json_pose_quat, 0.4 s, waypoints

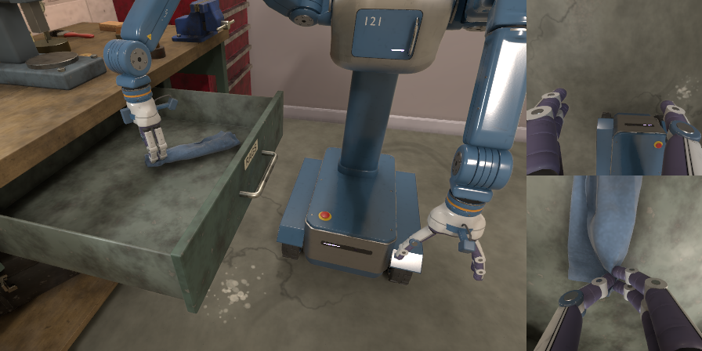R 556 -497 670, 2 3 -100, 56 83 4, 0, tips 0 -7 147, 12 5 147, -12 4 148. L 589 176 539, 5 -1 -100, 1 -100 1, 126, tips 0 75 145, 12 -74 147, -12 -74 147. Camera 1103 -30 1085, -76 -26 -59, -30 95 -3
{"right": {"position": [0.556, -0.497, 0.670], "rotation": [0.007, 0.294, 0.955, 0.020], "gripper": 0.000, "thumb": [0.000, -0.007, 0.147], "index": [0.012, 0.005, 0.147], "middle": [-0.012, 0.004, 0.148]}, "left": {"position": [0.589, 0.176, 0.539], "rotation": [0.003, 1.000, 0.004, 0.025], "gripper": 0.126, "thumb": [0.000, 0.075, 0.145], "index": [0.012, -0.074, 0.147], "middle": [-0.012, -0.074, 0.147]}}

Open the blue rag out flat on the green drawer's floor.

{"right": {"position": [0.546, -0.512, 0.671], "rotation": [0.006, 0.295, 0.955, 0.020], "thumb": [0.000, 0.006, 0.140], "index": [0.012, -0.004, 0.143], "middle": [-0.012, -0.008, 0.143]}, "left": {"rotation": [0.002, 1.000, 0.004, 0.025]}}
